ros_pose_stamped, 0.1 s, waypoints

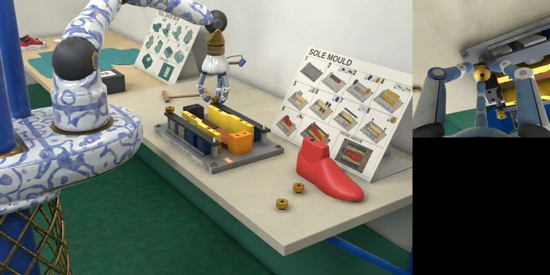R 568 159 912, -1 1 -100, -77 -64 0, 40, tips 0 -28 146, 25 15 146, -24 14 147. Base. Camera -317 -1254 1487, 47 79 -40, 85 -52 -1
pose: {position: {x: 0.5681, y: 0.1586, z: 0.9123}, orientation: {x: -0.904, y: 0.427, z: 0.005, w: 0.002}}
gripper: {position: 0.0402}
thumb: {thumb_x: 0.0000, thumb_y: -0.0276, thumb_z: 0.1464}
index: {index_x: 0.0248, index_y: 0.0145, index_z: 0.1463}
middle: {middle_x: -0.0242, middle_y: 0.0138, middle_z: 0.1469}
base: {forward: 0.0000, left: 0.0000, turn_left: 0.000}

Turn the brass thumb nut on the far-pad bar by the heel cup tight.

pose: {position: {x: 0.5689, y: 0.1575, z: 0.9134}, orientation: {x: -0.981, y: 0.193, z: 0.002, w: 0.002}}
gripper: {position: 0.0404}
thumb: {thumb_x: 0.0000, thumb_y: -0.0283, thumb_z: 0.1462}
index: {index_x: 0.0248, index_y: 0.0148, index_z: 0.1465}
middle: {middle_x: -0.0243, middle_y: 0.0140, middle_z: 0.1469}
base: {forward: 0.0000, left: -0.0005, turn_left: 0.000}
